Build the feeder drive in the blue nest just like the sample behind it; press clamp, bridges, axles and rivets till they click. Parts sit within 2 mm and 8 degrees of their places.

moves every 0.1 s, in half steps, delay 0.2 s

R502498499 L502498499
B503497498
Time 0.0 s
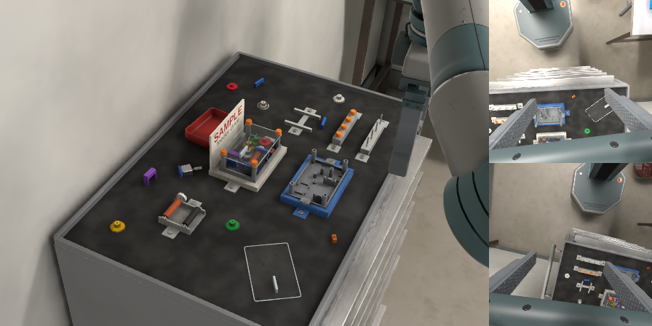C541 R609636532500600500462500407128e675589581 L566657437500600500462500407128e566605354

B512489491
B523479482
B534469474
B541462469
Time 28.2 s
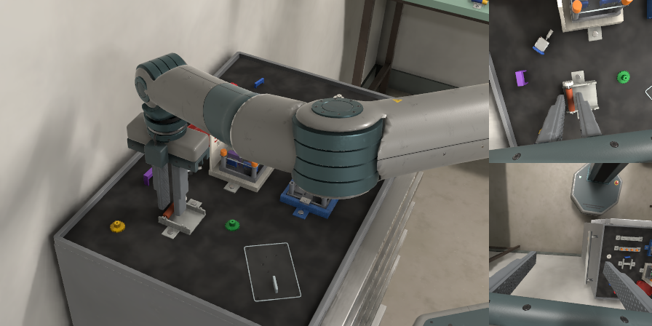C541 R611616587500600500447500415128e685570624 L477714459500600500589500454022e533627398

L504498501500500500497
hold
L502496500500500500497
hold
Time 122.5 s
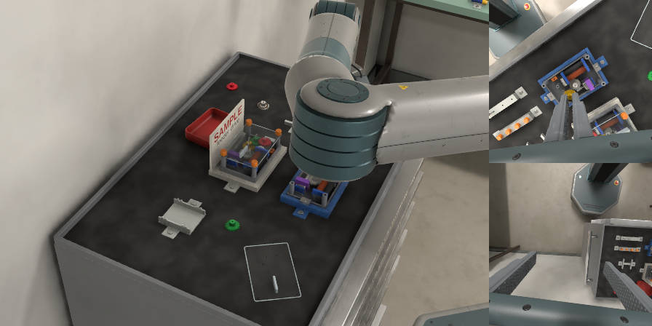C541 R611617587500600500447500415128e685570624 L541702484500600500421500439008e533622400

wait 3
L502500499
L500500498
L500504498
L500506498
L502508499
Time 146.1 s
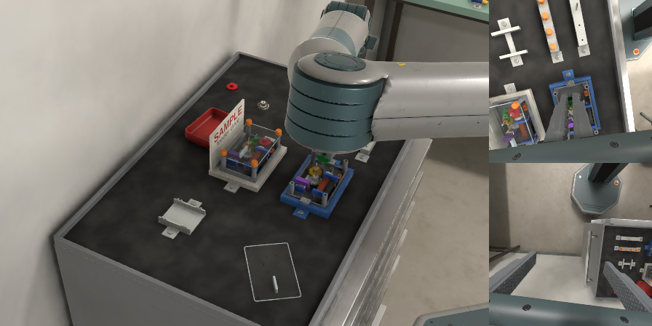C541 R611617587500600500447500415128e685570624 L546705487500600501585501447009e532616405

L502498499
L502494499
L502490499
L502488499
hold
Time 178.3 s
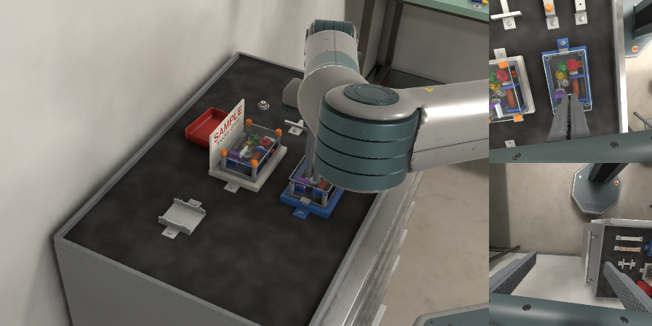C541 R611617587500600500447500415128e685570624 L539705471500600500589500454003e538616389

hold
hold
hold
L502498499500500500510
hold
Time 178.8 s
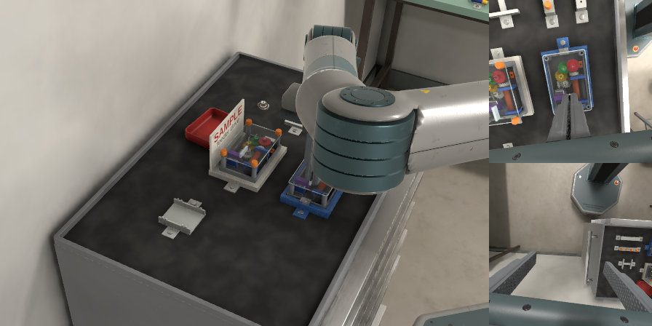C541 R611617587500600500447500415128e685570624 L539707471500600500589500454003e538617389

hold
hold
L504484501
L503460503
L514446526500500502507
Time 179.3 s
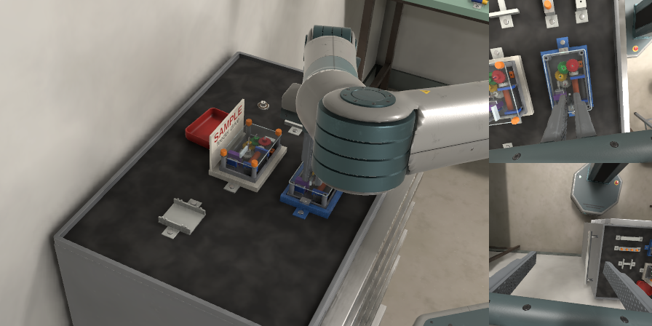C541 R611617587500600500447500415128e685570624 L539707471500600500589500454013e538617389

L531446567e476460572
L549462611e459456624
L561480645500500500500e454458664
L566494658e459470684
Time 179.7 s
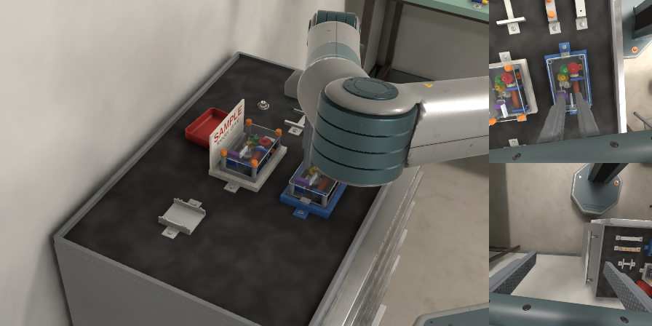C541 R611616586500600500447500415128e685570624 L542699476500600500589500454020e536611397

L569504657e469480684
L560518632
L543538593
L527550550
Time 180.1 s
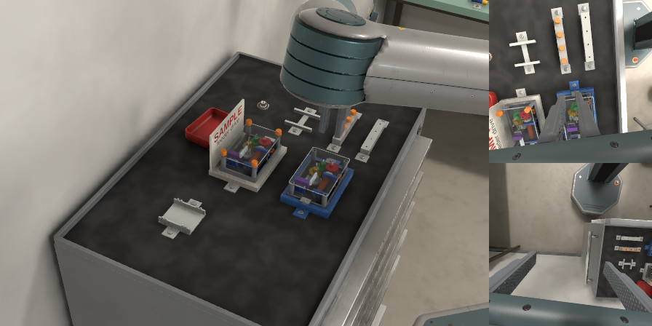C541 R610617587500600500447500415128e685570624 L551698501500600499589500454020e530607426

L511552521
L505538505
L500522498
hold
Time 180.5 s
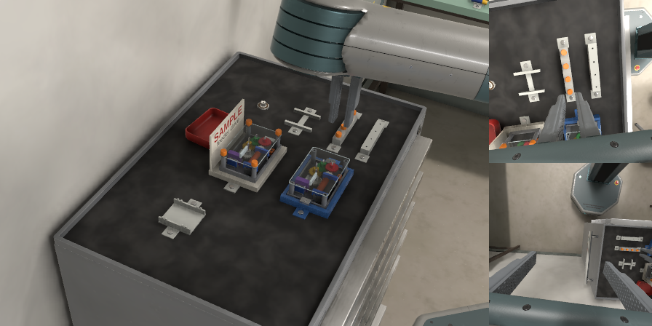C541 R611617587500600500447500415128e685570624 L556706511500600500589500454020e528611435

hold
hold
hold
L500508498
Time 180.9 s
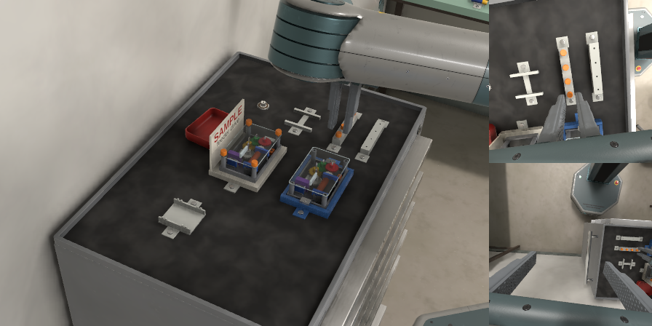C541 R611617587500600500447500415128e685570624 L556708510500600500589500454020e528612435

L500518498
L500526498
L502528500
L502522499
hold
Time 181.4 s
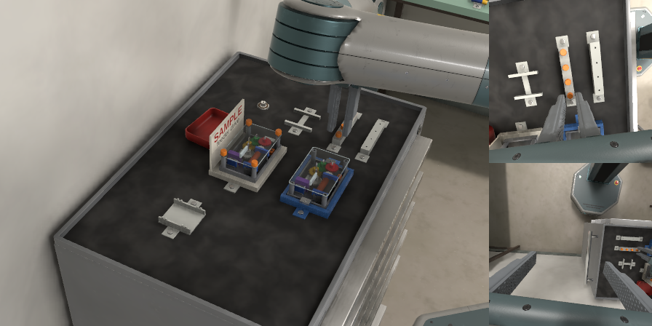C541 R611617587500600500447500415128e685570624 L555711510500600500589500454020e528615435

L500504498
hold
L500500498500500500480
hold
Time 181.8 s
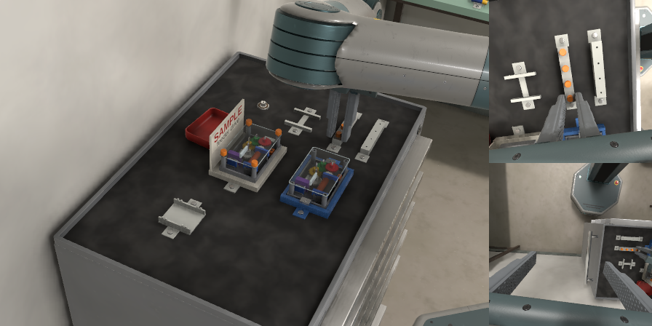C541 R611617587500600500447500415128e685570624 L556713511500600500589500454020e528616436

hold
hold
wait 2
L502474499e502480499
L501446496e506462491
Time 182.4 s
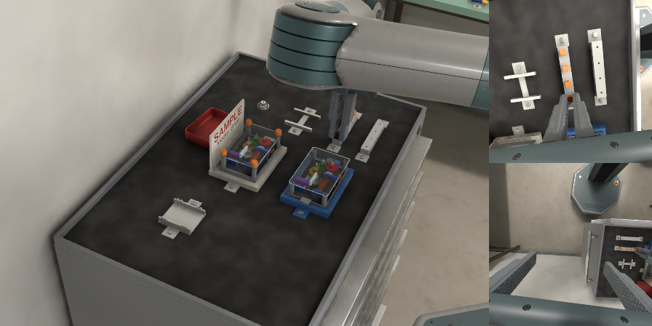C541 R611617587500600500447500415128e685570624 L555713511500600500589500454010e528616436

L498410481e510444467
L492394457e515440440
L482408413e518456393
L471440374e522484353
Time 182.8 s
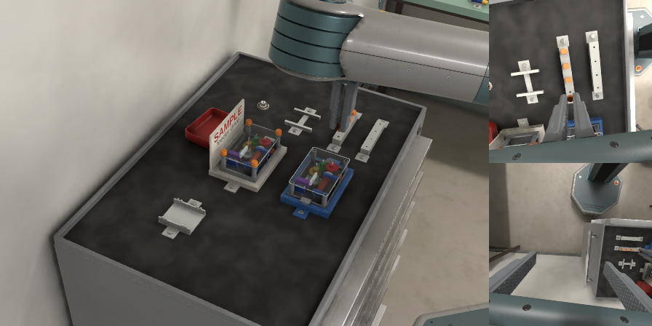C541 R611617587500600500447500415128e685569624 L555702508500600500589500454010e529609431

L464472343e531508324
L461490330e542526313
L461498330e555534318
L465502341e562542330
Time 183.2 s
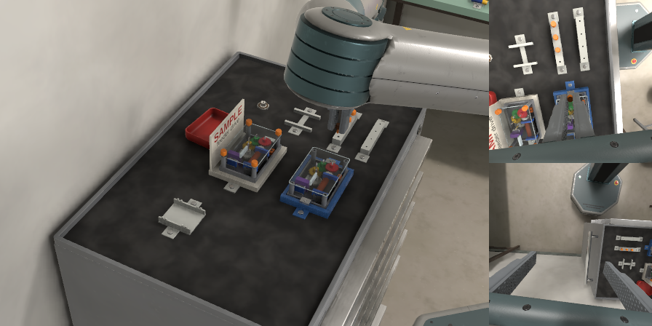C541 R611617587500600500447500415128e685570624 L550695487500600501589501454010e534607405

L473514374e555542367
L483526409e540538413
L490536450
L496536476
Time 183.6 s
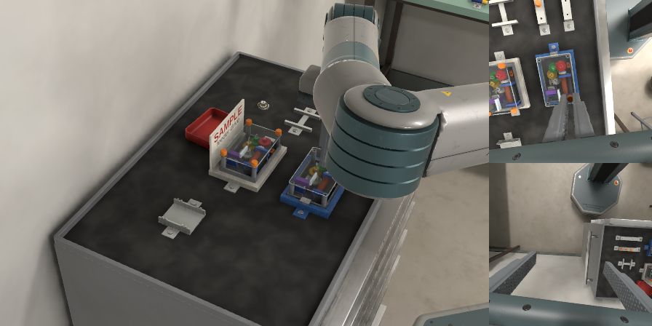C541 R611616587500600500447500415128e685570624 L545696465500600501589501454010e543614381

L499526494
hold
hold
hold
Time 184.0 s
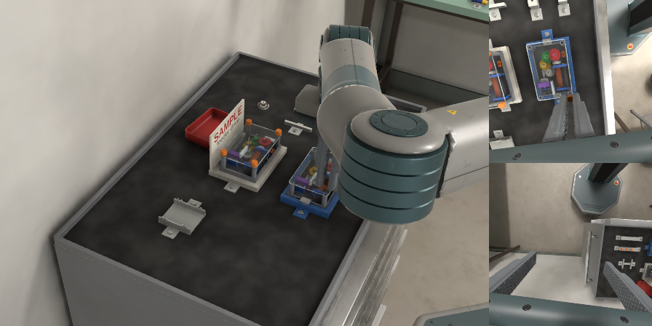C541 R610617587500600500447500415128e685570624 L544701462500600500589500454010e544617378

hold
hold
hold
L500502500
L500512500
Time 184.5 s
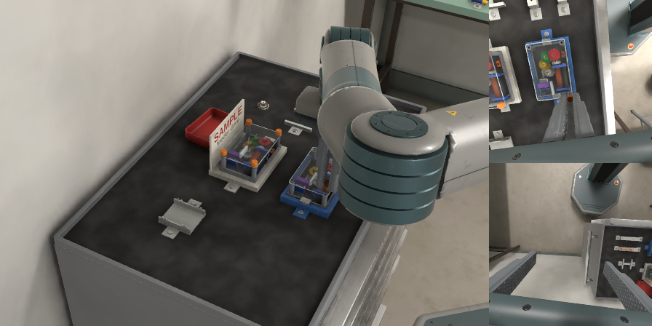C541 R611617587500600500447500415128e685570624 L544701462500600500589500454010e544617378

L500524500
L502530500
L502530500
L502526500
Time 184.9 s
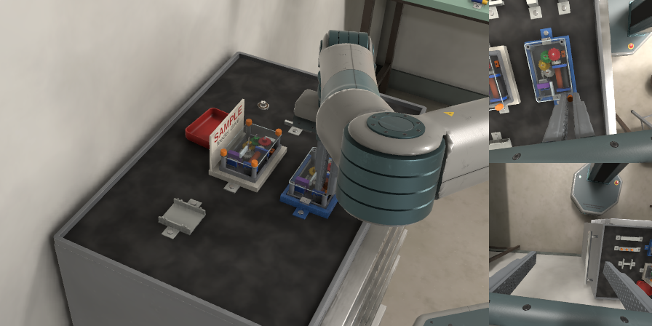C541 R611617587500600500447500415128e685570624 L544705462500600500589500454010e543618379

L502522499
hold
hold
hold
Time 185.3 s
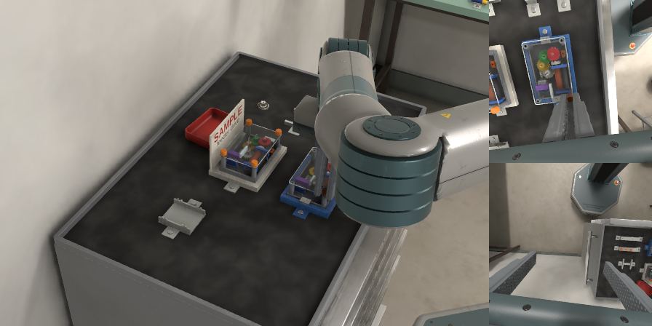C541 R611616587500600500447500415128e685569624 L544706462499600500589501454010e543619379

hold
hold
hold
L502510499
L502504499
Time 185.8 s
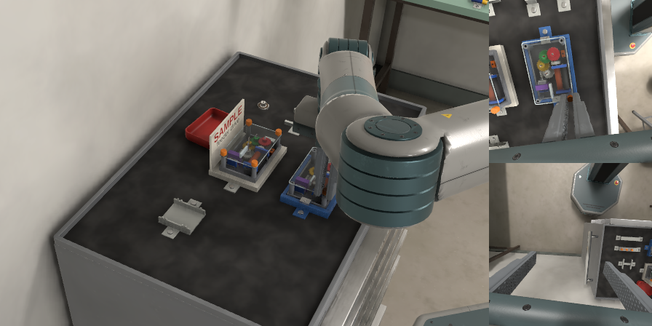C541 R611617587500600500447500415128e684570624 L544706462499600500589501454010e543619379

L502498499
L502494499
hold
hold
hold
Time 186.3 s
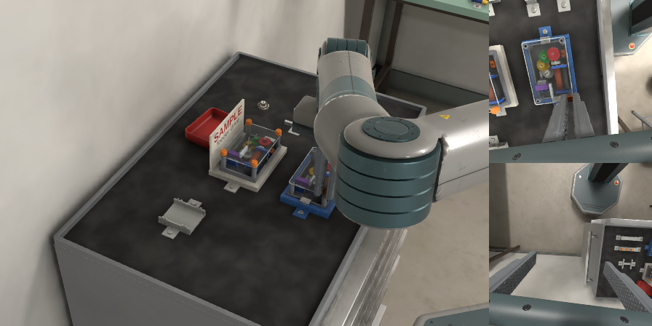C541 R610617587500600500447500415128e685570624 L544706462500600500589500454010e543619379

L502494500500500500510
L502494500500500500505
hold
hold
L504488501
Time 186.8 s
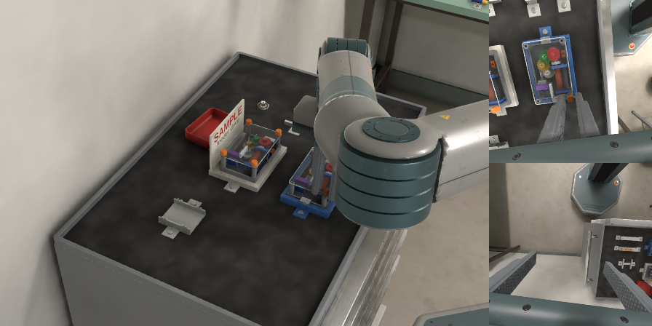C541 R611616587500600500447500415128e685569624 L544706462500600500589500454015e543619379

L504466501e502482500
L508446518500500500505e494468515
L517436547e480456549
L528444587e459450593
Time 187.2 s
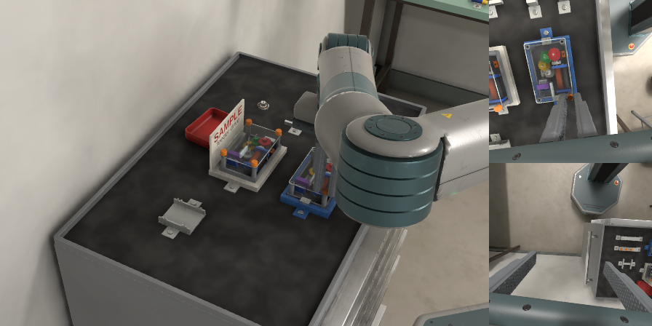C541 R610617587500600500447500415128e685569624 L544702462500600500589500454020e544617379

L536464622e444450635
L541482644e441454665
L545494653e448464681
L547498654e458474679
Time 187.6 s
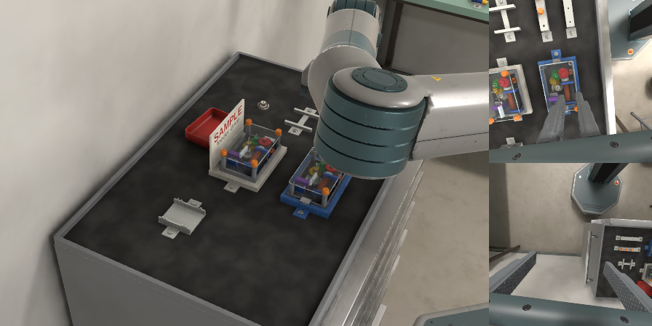C541 R611616587500600500447500415128e685570624 L548695479500600500589500454020e536609397

L549498654e471478678
L547508645502500500500
L540526631
L531546600
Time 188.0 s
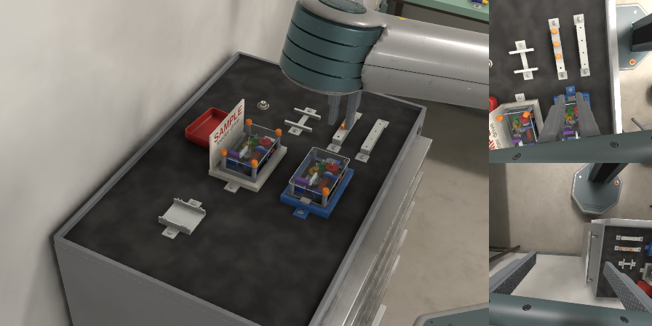C541 R611617587500600500447500415128e685569624 L555695503500600499589500454020e530604426

L520558562
L510558527
L504548507
L500534498
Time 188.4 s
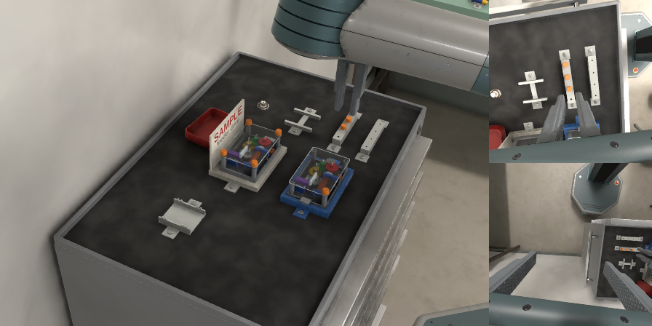C541 R611617587500600500447500415128e685569624 L559703517500600499589499454020e529609442

hold
hold
hold
hold
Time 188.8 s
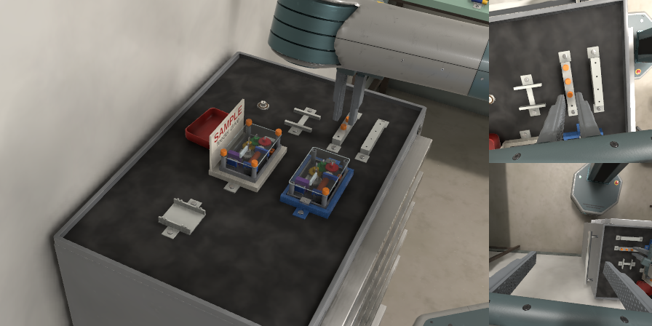C541 R611617587500600500447500415128e685569624 L559708517500600500589500454020e529612443

hold
hold
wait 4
L501510496e500500502
L501520496e499510506
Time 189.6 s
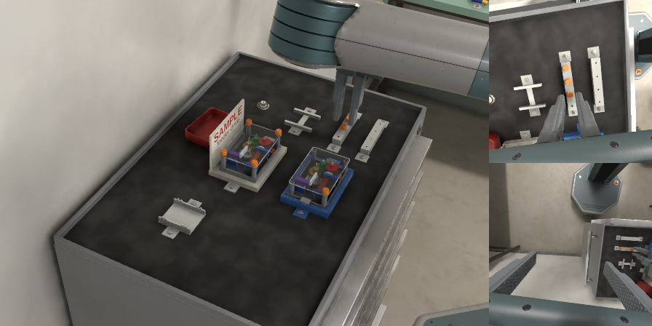C541 R611617587500600500447500415128e685570624 L559708517500600500589500454020e529612442

L501528496e498514508
L501528496
L500520498
L502512499
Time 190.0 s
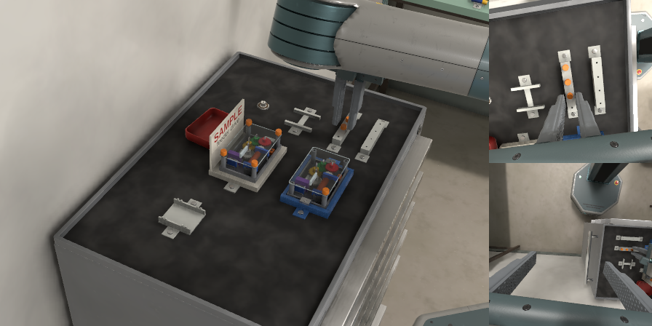C541 R611617587500600500447500415128e685569624 L559711517500600500589500454020e528613443

hold
L502502499
L500500498
L500500498500500500480
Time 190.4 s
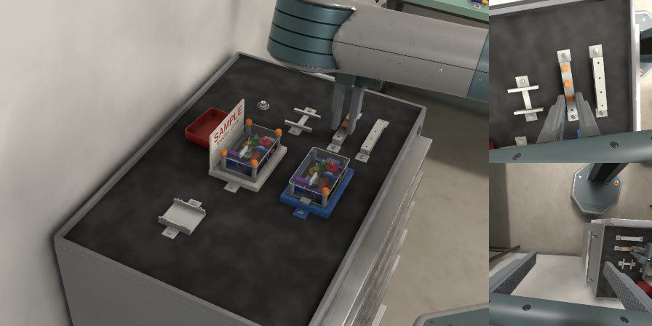C541 R611617587500600500447500415128e685569624 L559713517500600500589500454020e528614444

hold
hold
hold
hold
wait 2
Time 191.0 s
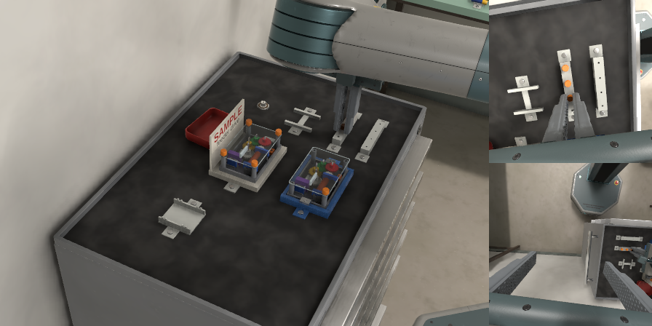C541 R611617587500600500447500415128e685569624 L559713517500600500589500454010e528615444

hold
L502476499
L501450496
L495416488
L486398472
L466408438e509452412
